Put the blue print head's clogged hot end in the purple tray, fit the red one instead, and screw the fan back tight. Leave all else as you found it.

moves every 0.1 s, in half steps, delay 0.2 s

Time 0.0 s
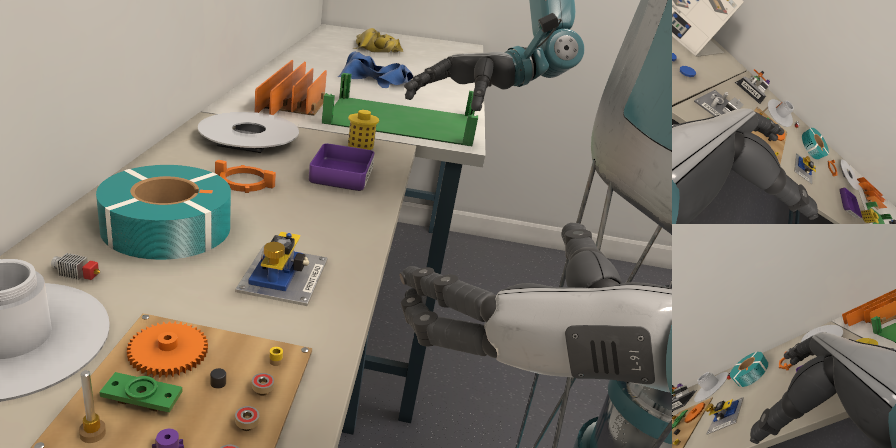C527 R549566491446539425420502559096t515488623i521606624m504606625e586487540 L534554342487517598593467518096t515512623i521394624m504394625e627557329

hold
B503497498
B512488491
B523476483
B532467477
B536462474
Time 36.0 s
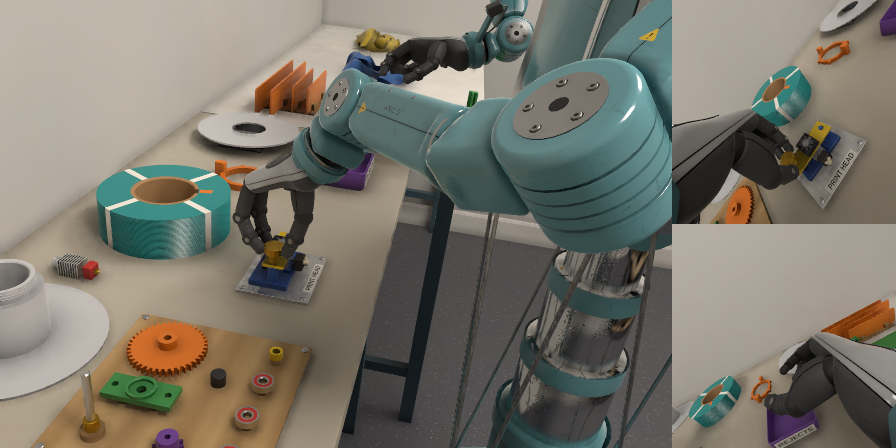C527 R533566519438539432427502568022t515521624i515573625m506544574e575487563 L491597417500600500596500473018t514470624i522438625m504437625e546538346

L496496500498386500500
L498496500498392500500e501510612
L500496500498430500500
hold
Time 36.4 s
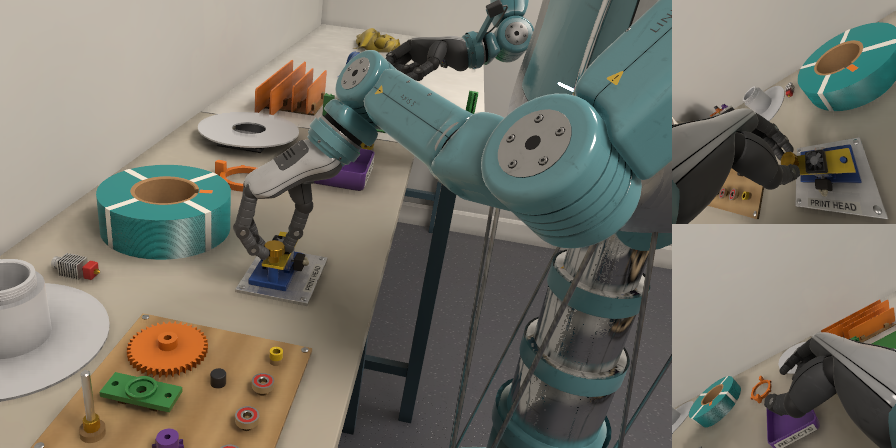C527 R533566519438539432427502568022t515521624i515573625m506544574e575487563 L490596417500600501590500543018t514471624i522438625m504437625e548544363

hold
hold
hold
L500500500500500500500
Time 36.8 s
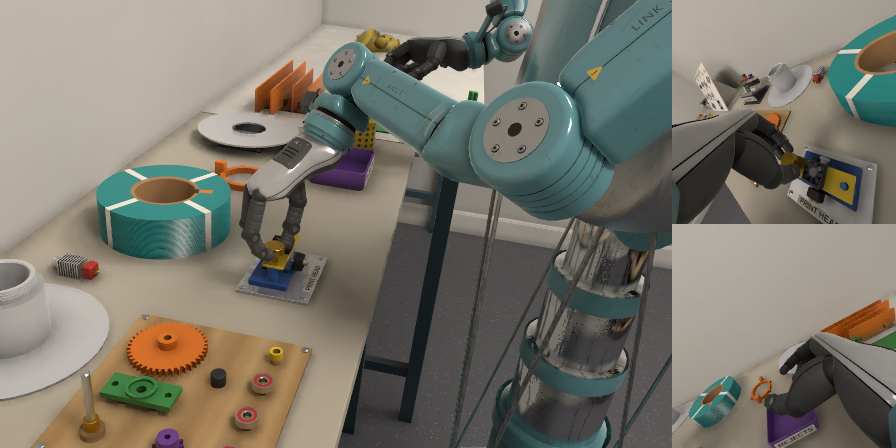C527 R533566519438539432427502568022t515521624i515573625m506544574e575487563 L490596416500600500573500568018t515470624i522438625m504437625e548544372

hold
hold
hold
L500498500500506500500t502489497i499506498m500503499
L498498502500518500500t500498500i500501500m500501500
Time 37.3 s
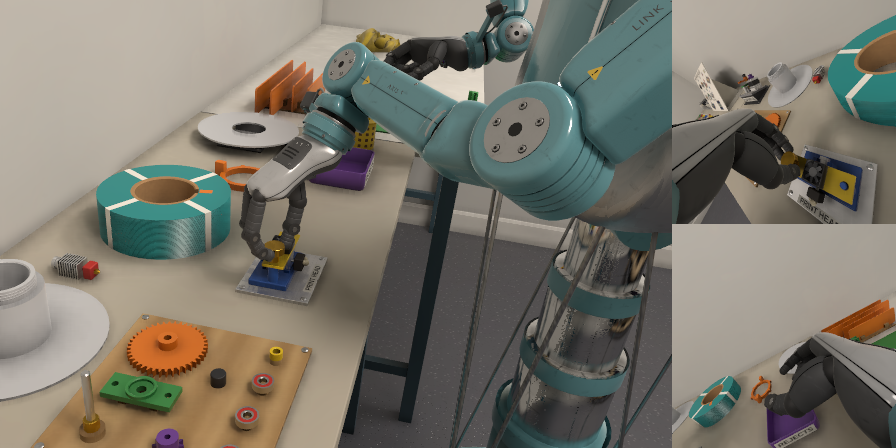C527 R533566519438539432427502568022t515521624i515573625m506544574e575487563 L490596416500600500573500568018t515470624i522438625m504437625e548544372

L498498502500554500500t500501500i500499500m500499500
L500498502500590500500t500501500i500499500m500498500
L502500500500608500500t500502500i500498500m500498500e492476390
L504502498500614500500
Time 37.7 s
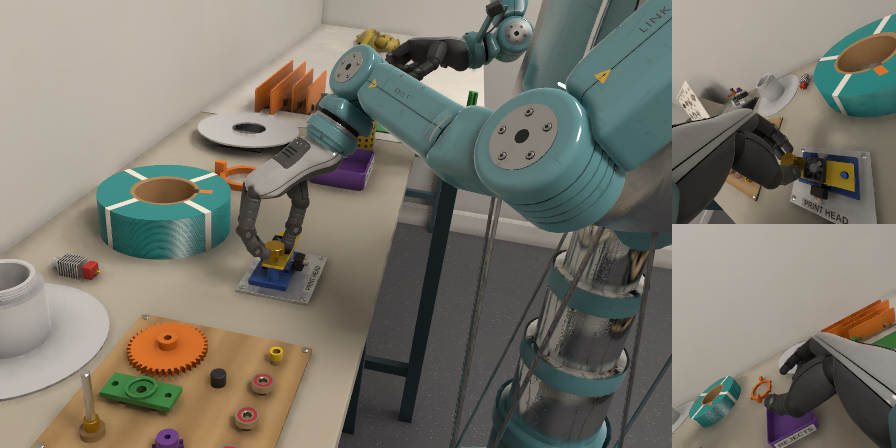C527 R533566520438539432427502568022t515521624i515573625m506544574e575487563 L490596417500600500589500546021t515472625i521437625m504436625e548544367

L504502496500614498500m500499500
L504502498500612498500e472440420
L504502498500606498500i500499500m500499500
L502502498502600498500
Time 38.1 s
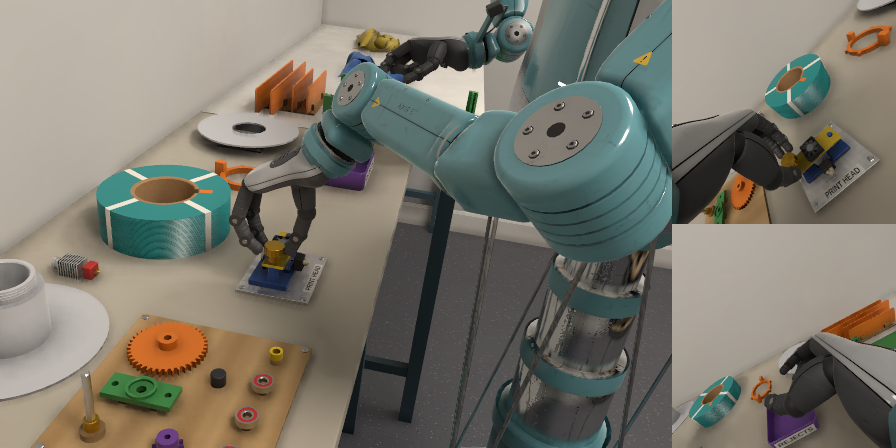C527 R533566519438539432427502568022t515521624i515573625m506544574e575487563 L491596417500600499591500458024t515474625i521435625m504434625e544534342

L500500498502588498500i500498500m500499500
L500498496502574500500
L498500496502564500500
L498500496500562498500
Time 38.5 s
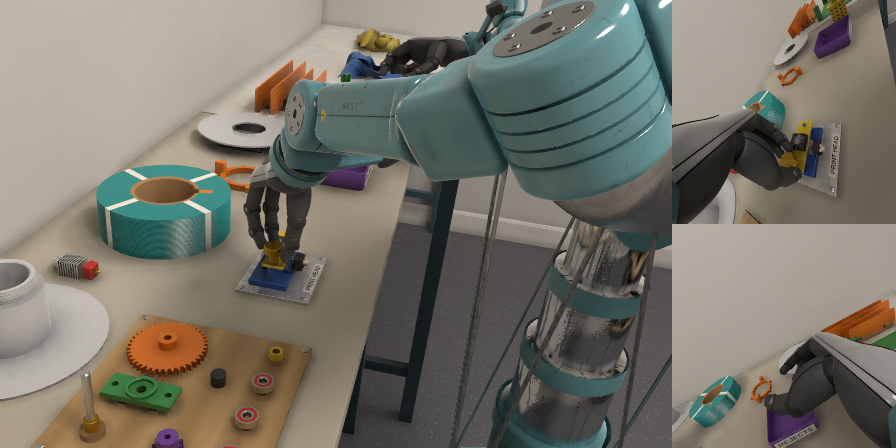C527 R533566519438539432427502568022t515521624i515573625m506544574e575487563 L491596417500600499552500415025t515474625i521434625m504433625e537523338

L498500498500568500500
L500498500500574500500e498528544
L502500500500580498500
L502500500500590498500
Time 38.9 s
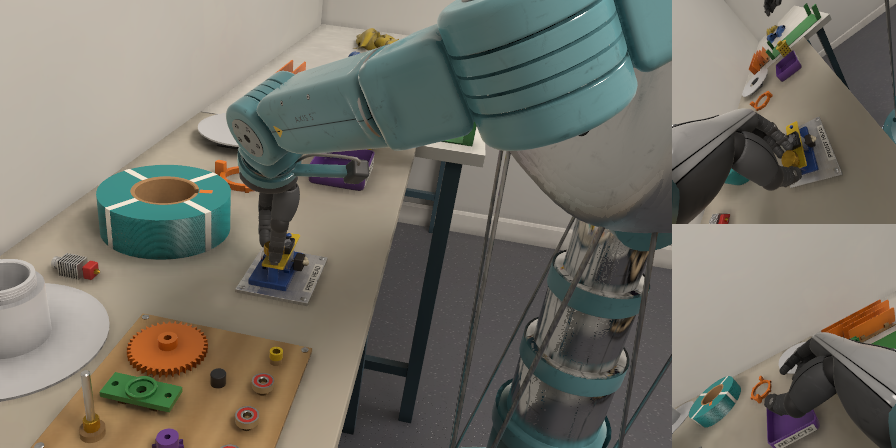C527 R533566519438539432427502568022t515521624i515573625m506544574e575487563 L491596416500600499508499400026t515474625i522433625m504433625e532518342

L500500500500596500500
L500498502502568500500
L500498502500530500500
L500500498
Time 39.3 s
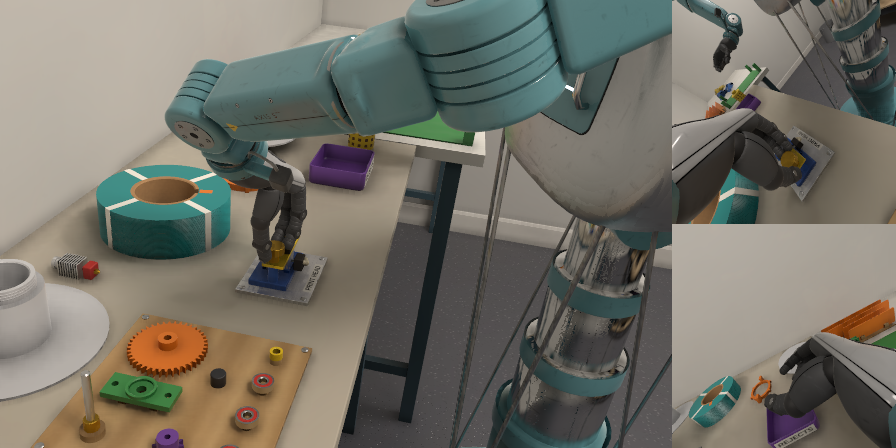C527 R532566520438539432427502568022t515521624i515573625m506544574e575487563 L491596416500600500448500415026t515474625i522433625m504433625e529521359

hold
hold
hold
L498502500500498500500t500497500i500501500m500502500
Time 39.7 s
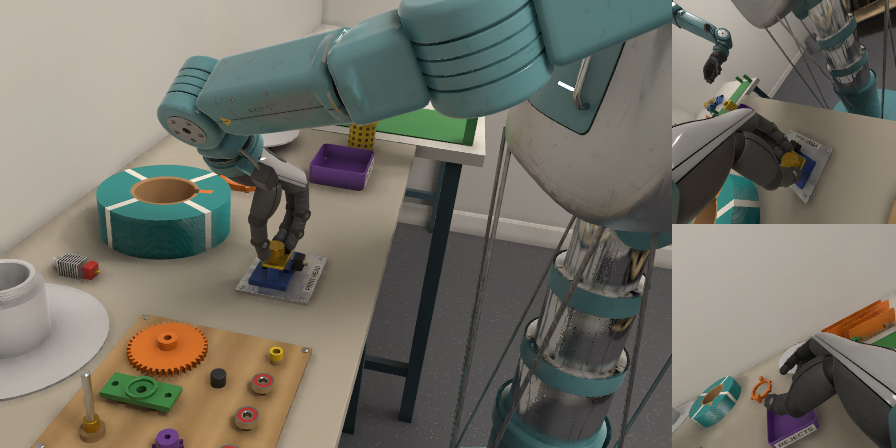C527 R533566519438539432427502568022t515521624i515573625m506544574e575487563 L491596416500600500442500418026t515474625i522433625m504433625e528520364

L500502498500496500500t500494500i500504500m500505500
L500502500500492500500t500494500m500505500
L500502500500482500500t500499500i500504500m500505500
L500502500500446502500t501496499i499501500m500502499e511504427
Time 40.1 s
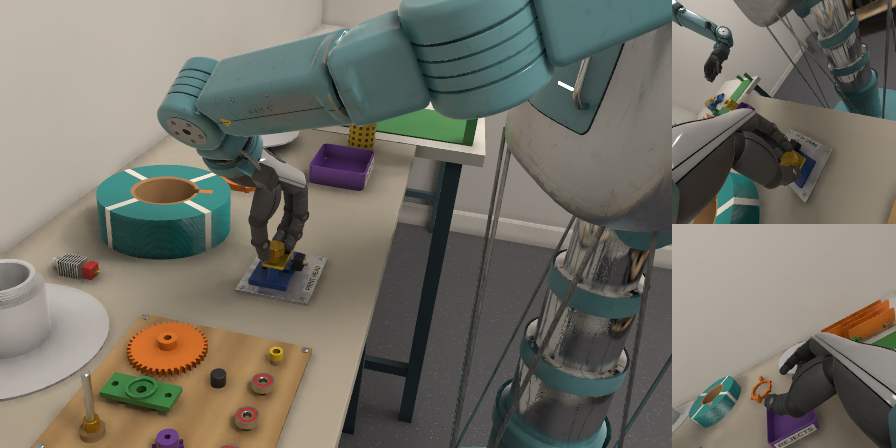C527 R533566519438539432427502568022t515521624i515573625m506544574e575487563 L491596416500600500444500417021t515471625i522435625m504436626e528520364

L500502500498412502500t502488496i499505498m500503498
L502500500500408500500t502481494i499509497m500504498
L502500502502420500500t502481494i499512496m501506498
L500498502502426500500
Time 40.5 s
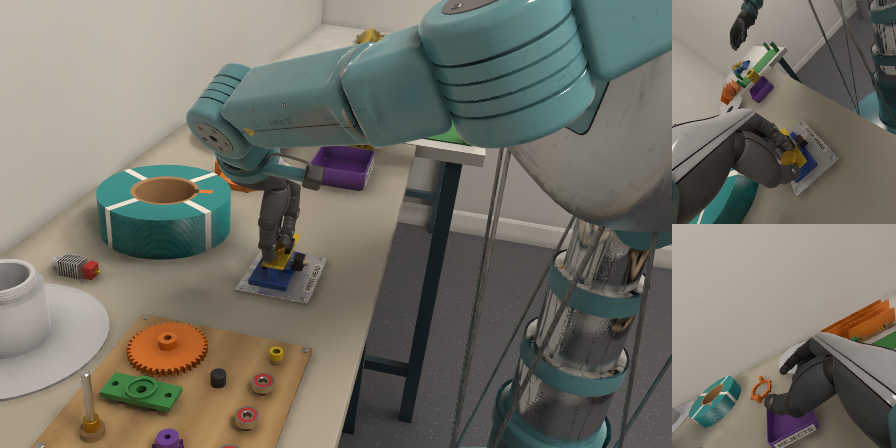C527 R533566519438539432427502568022t515521624i515573625m506544574e575487563 L491597416500600499492499400018t515469624i521435625m504437625e532521347

L500498502502432500500
L502498502502436500500
L502498504502436500500
L502498504502432500500
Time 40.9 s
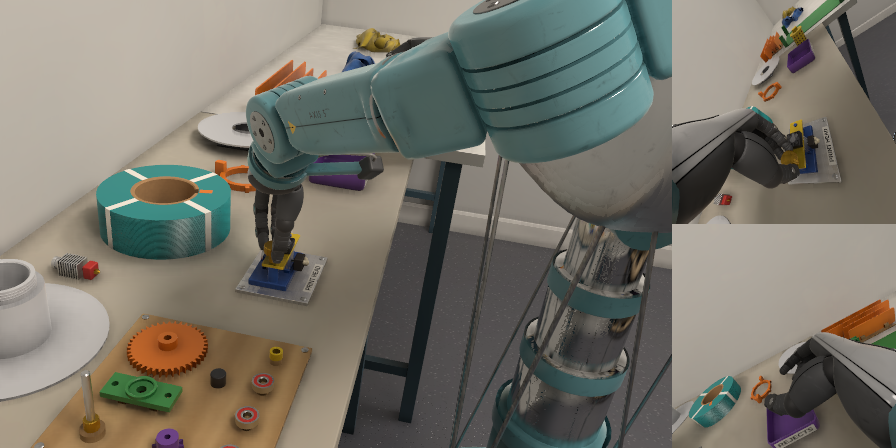C527 R533566519438539432427502568022t515521624i515573625m506544574e575487563 L491597416500600499540499408018t514469624i521436625m504437626e534519339

L500498504500416500500
L498498504500402500500
L496498504500392500500
L496498502500386502500t505482494m500507497
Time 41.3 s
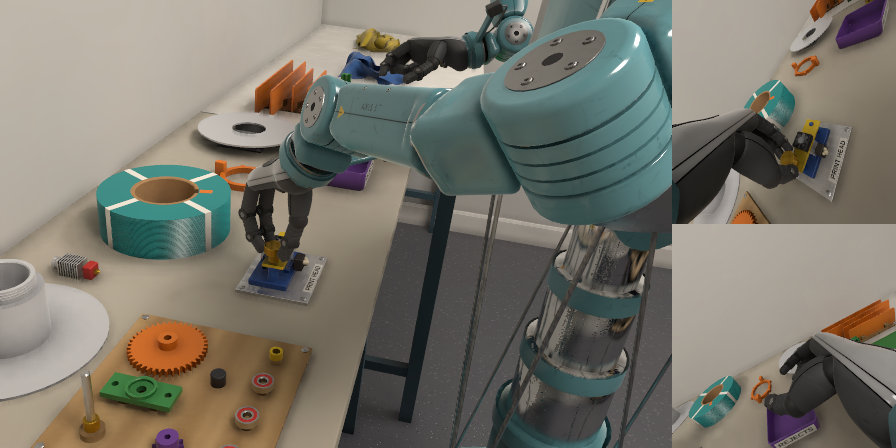C527 R532566519438539432427502568022t515521624i515573625m506544574e575487563 L491597416500600500578499438018t513469624i521436625m504437626e540527338

L496496502500384502500e521554590
L496496502500384500500
L496496500498384500500
L496496500498392500500e501510614
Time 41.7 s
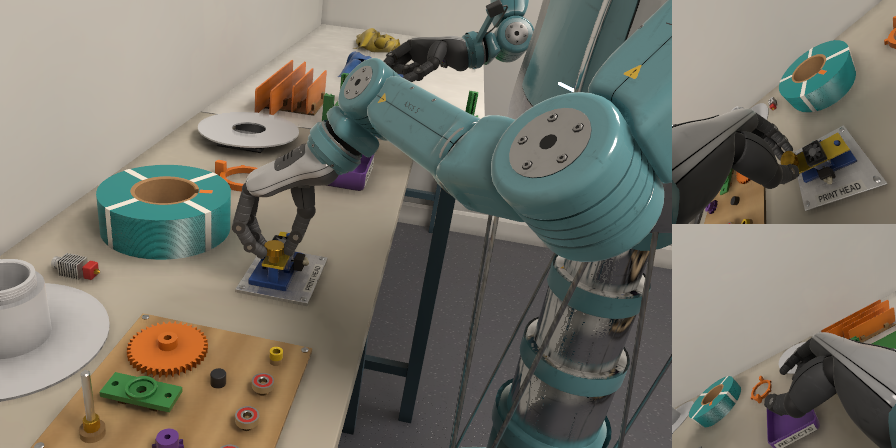C527 R533566519438539432427502568022t515521624i515573625m506544574e575487563 L491596417500600501599500514018t513470624i521437625m504437625e547541351

L498496500498430500500
Lt506481494i500509497m500505498
hold
hold
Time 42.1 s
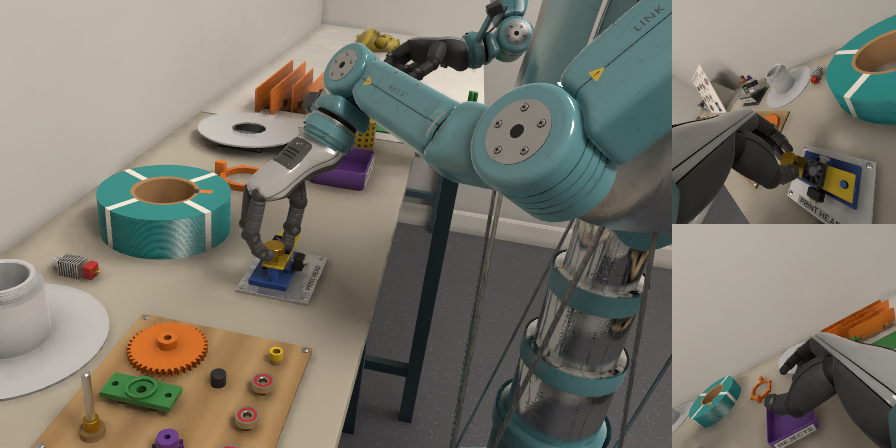C527 R533566520438539432427502568022t515521624i515573625m506544574e575487563 L490596417499600500573500568018t513470624i521437625m504437625e548544371

hold
L500500500500500500500
hold
hold
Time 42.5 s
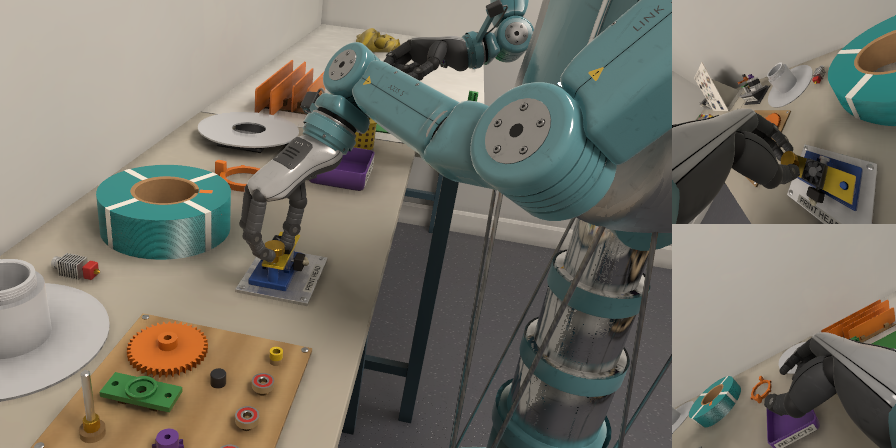C527 R533566519438539432427502568022t515521624i515573625m506544574e575487563 L490597416499600500573500568018t514470624i522437625m503438625e548544372

hold
L500500500500500500500
hold
hold
hold
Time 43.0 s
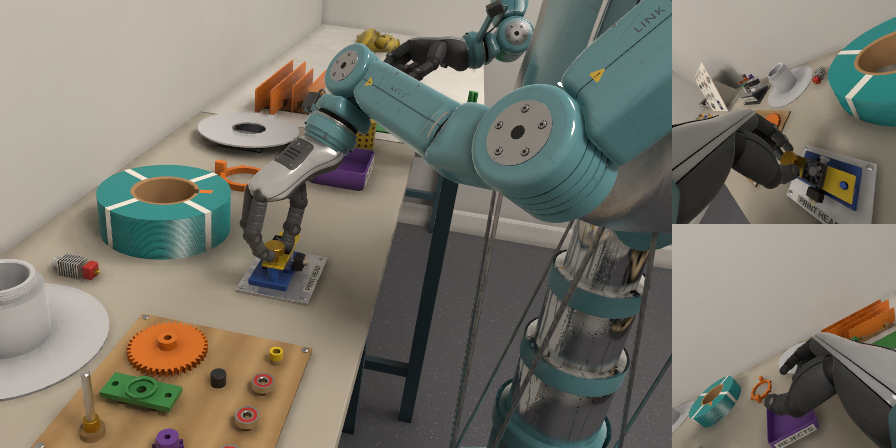C527 R533566519438539432427502568022t515521624i515573625m506544574e575487563 L490597416498600501573501568017t514470624i522437625m503438625e549544371

L498498500498504496500t503487496i499507498m501504498
L496496502498516496500t501496499i500502499m500501499
L496498502498554496500t500501500i500499500m500499500
L498498502500592498500t500501500i500498500m500499500
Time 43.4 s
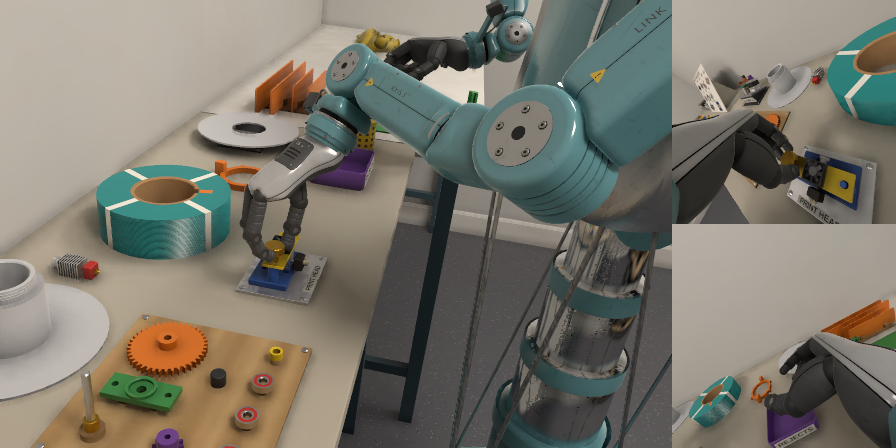C527 R533566519438539432427502568022t515521624i515573625m506544574e575487563 L490596416499600500575501566018t514470624i521437625m503437625e549544371

L502500498500610498500t500501500i500497501m500498500e491476388
L504502496498614498500t500501500i500497500m500498500
L504504496498616498500i500499500
L504504496500614498500t499500499e472440418
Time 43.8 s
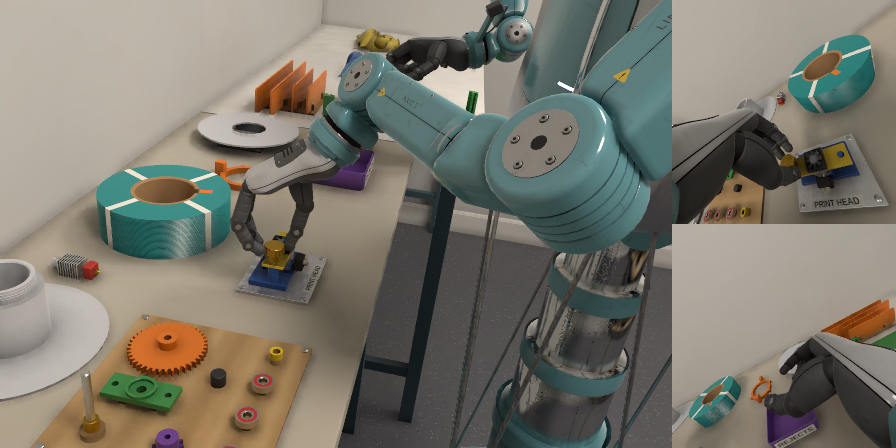C527 R533566519438539432427502568022t515521624i515573625m506544574e575487563 L490596417499600500600501498024t515473625i521434625m503435625e547540351

L504502496500608498500i500501500
L502502496500600498500
L500500496502588498500
L497498494502574498500
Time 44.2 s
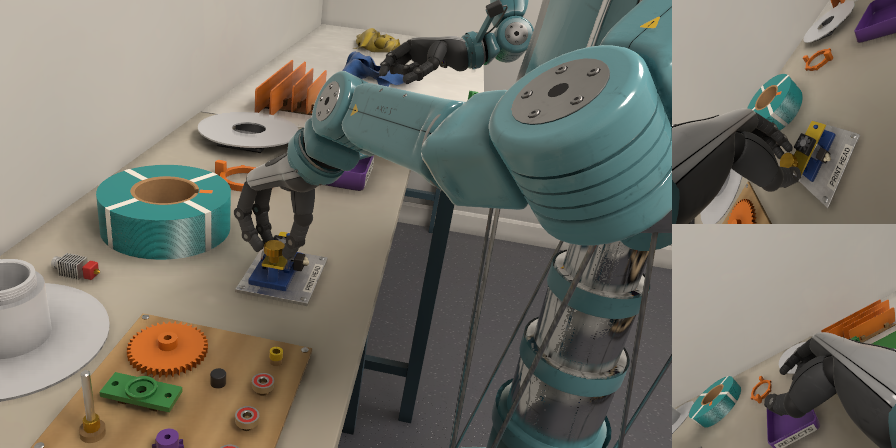C527 R532566519438539432427502568022t515521624i515573625m506544574e575487563 L491597417500600499570500428024t514474624i521435625m503434625e540527338

L495498494500566500500
L496500496500564500500m500499500
L498500498500568500500t501500501i500499501
L500498500500572500500e496526545
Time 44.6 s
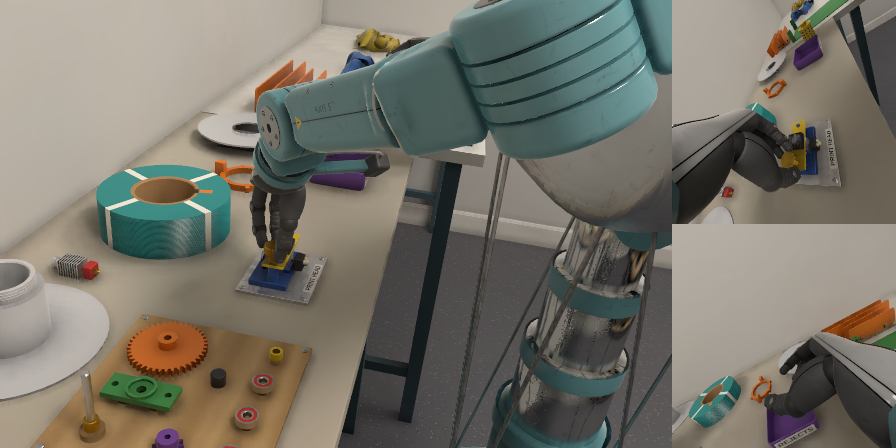C527 R533566519438539432427502568022t515521624i515573625m506544574e575487563 L491596416500600500531500405024t514473624i521435625m503434625e533518339

L500500500500578498500i500499500
L502502498500590498500m501500500
L500500500500598500500
L500498500500568502500
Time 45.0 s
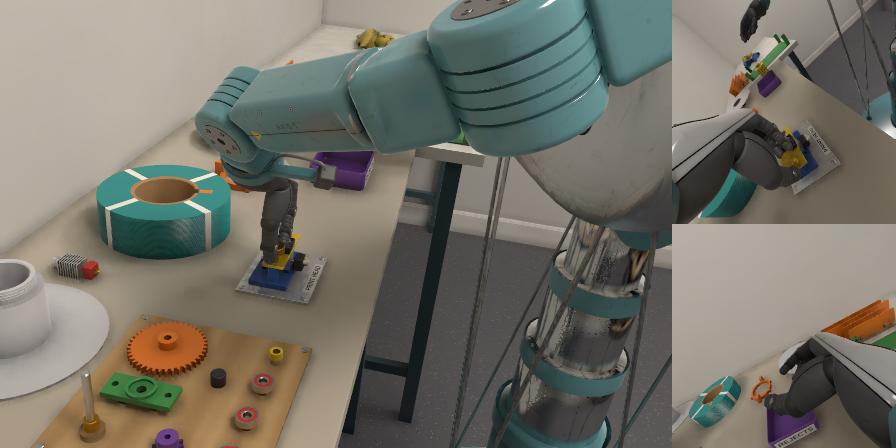C527 R533566519438539432427502568022t515521624i515573625m506544574e575487563 L491596416500600500478500402025t515474625i521434626m503433625e532521348

L500498500500528500500
hold
hold
hold
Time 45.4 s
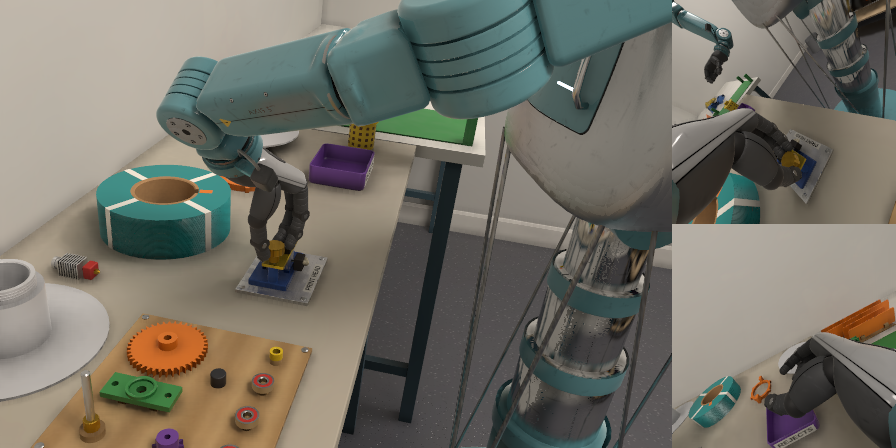C527 R533566519438539432427502568022t515521624i515573625m506544574e575487563 L491596416501600501442501418026t515474625i521433625m504433625e528520364

hold
L500500500t500496500i500502500m500503500
L500500500500496500500t500494500i500505500m500505500
L500502500500492500500t500494500m500505500
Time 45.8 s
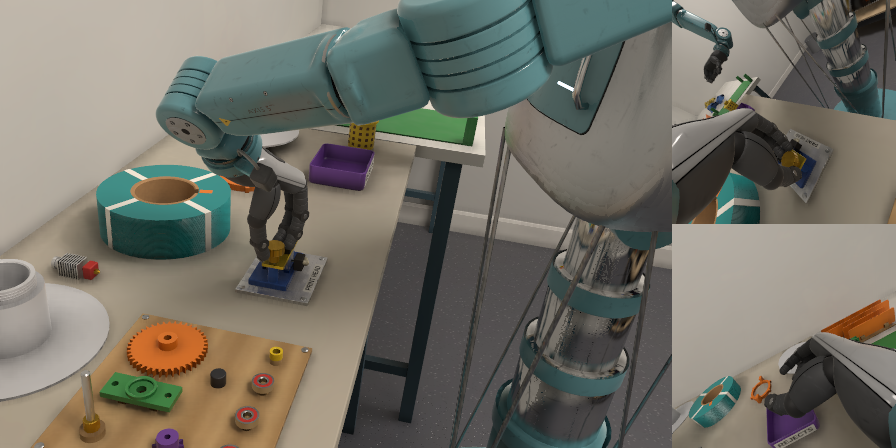C527 R533566520438539432427502568022t515521624i515573625m506544574e575487563 L491596416500600500443500418025t515474625i521433625m504433625e528520364

L500502500500482500500t500500499i500502500m500505500
L500502500498448502500t501494498i499503499m500501499
L500502500498412502500t501486496i499507498m500503498e522504395
L502500500500408500500t502480494i499511496m500504497
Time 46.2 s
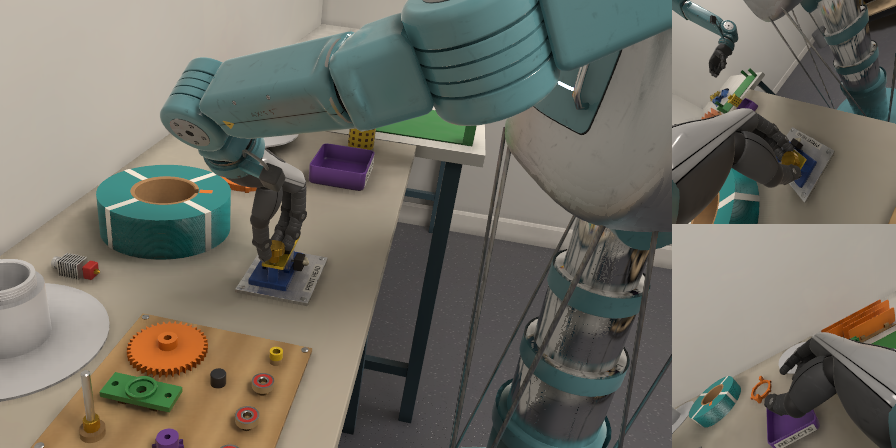C527 R533566520438539432427502568022t515521624i515573625m506544574e575487563 L490596416500600499458499409020t515472625i522436626m504438626e530521357

L500500500502418500500t503480494i499512496m500506498
L500500502502426500500
L500500502502430500500
L502500502502434500500
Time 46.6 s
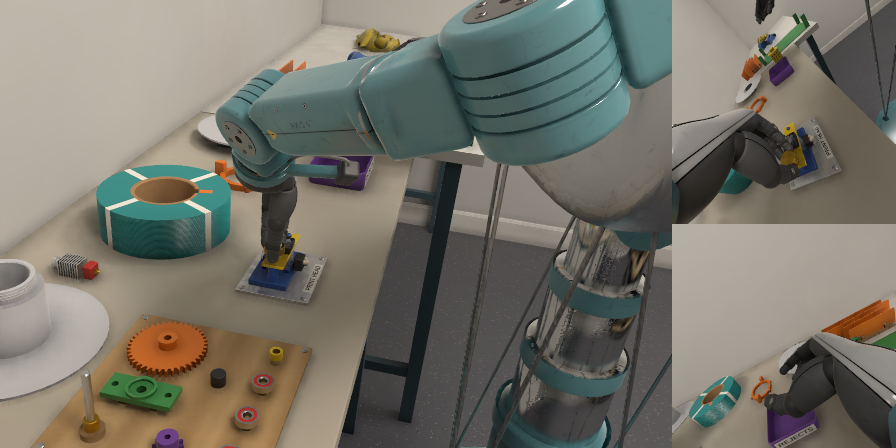C527 R533566520438539432427502568022t515521624i515573625m506544574e575487563 L491597416500600499518499402018t514470624i521436625m504438625e533520341

L502500504502436500500
L500500504502430500500
L500500504500414500500
L498498504500400500500
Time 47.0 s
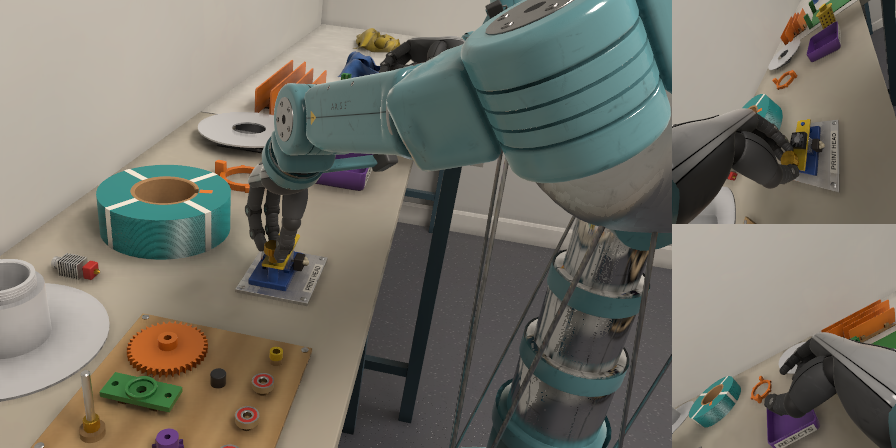C527 R532566519438539432427502568022t515521624i515573625m506544574e575487563 L491597416500600500556500417017t513470624i521436625m504438625e536520338

L496498504500390502500
L496498504500386502500
L496498502500384500500e519552595
L494498503500384500500t506480494
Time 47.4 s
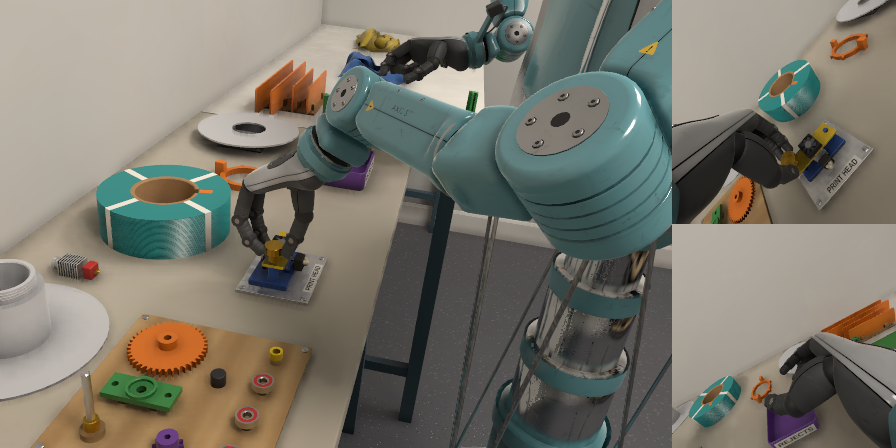C527 R533566519438539432427502568022t515521624i515573625m506544574e575487563 L491596416500600500597500475017t513470624i521437625m504438625e545535343

L494496503498384500500
L496496502498396500500e501508612
L498496502498436500500
L498496502498476500500
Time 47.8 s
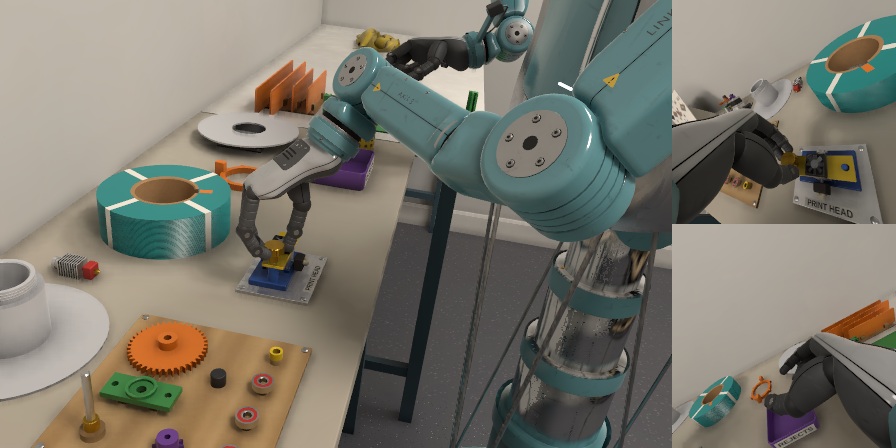C527 R533566519438539432427502568022t515521624i515573625m506544574e575487563 L490596416500600501584499554018t513470624i521437625m504438625e549544363

hold
hold
L500500500500500500500
hold
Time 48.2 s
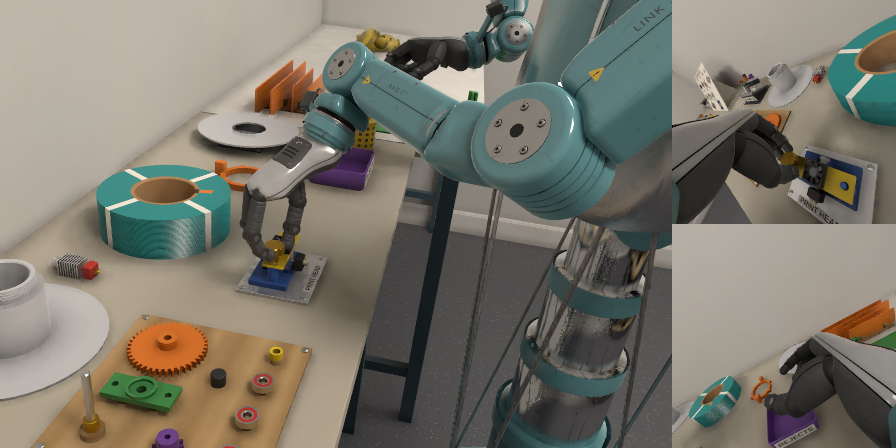C527 R533566519438539432427502568022t515521624i515573625m506544574e575487563 L490596416500600500573500569018t513470624i521437625m504438625e548544372

hold
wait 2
L500500500500500500500
hold
hold
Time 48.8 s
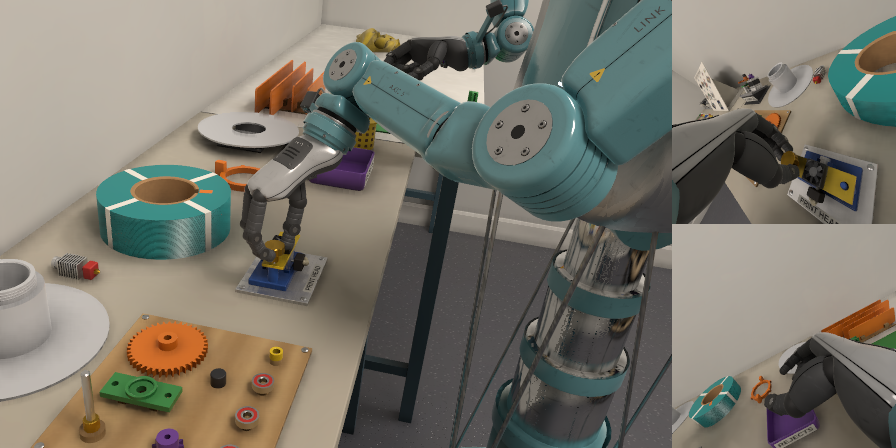C527 R533566519438539432427502568022t515521624i515573625m506544574e575487563 L490596416499600500573500569018t513470624i521437625m504438625e549544372

hold
L498498502498506498500t504487497i500507498m500503499
L496498502498518498500t501497500i500502500m500501500
L496498502500554498500t500501500i500499500m500499500
